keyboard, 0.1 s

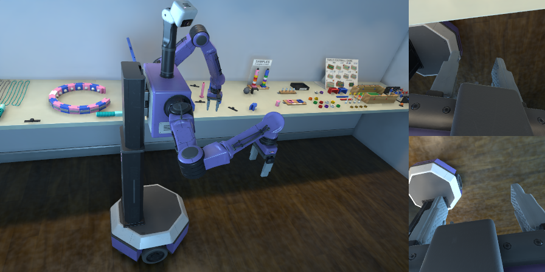R 327 687 847, 0 100 0, 31 0 -95, 94. L 175 843 1578, 0 100 0, 100 0 1, 49. Base. Camera 937, 8 56 82, 99 -14 0

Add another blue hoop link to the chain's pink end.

B 26 0 -0.1
